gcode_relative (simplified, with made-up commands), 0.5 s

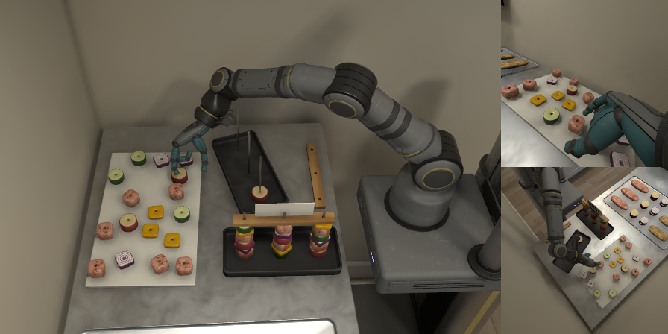R 589 -83 86, -6 50 -87, 99 11 -1, 34, tips 12 7 105, 12 72 106, 5 36 62. Base. Camera 486 774 1055, -3 -66 -75, -100 3 1

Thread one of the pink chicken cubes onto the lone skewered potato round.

G91 G1 X13.1 Y-3.0 Z-11.5 A0.0 B0.0 C0.0 S33.8
